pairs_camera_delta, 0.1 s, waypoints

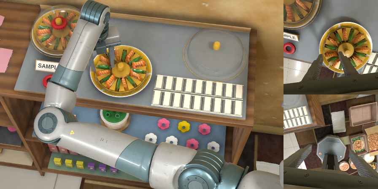R 439 48 1208, 1 51 86, 88 40 -25, 128. L -131 -99 1563, 1 51 86, 97 -21 11, 54. Base. Camera 2213, -1 -51 -86

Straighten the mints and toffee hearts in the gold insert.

R: position x=+0 y=+0 z=+0 rotation rx=+0.1 ry=+0.0 rz=+0.0 | L: position x=+1 y=+10 z=+11 rotation rx=+4.5 ry=-1.0 rz=+0.0 | base forward=+0 left=+0 turn_left=+0.0
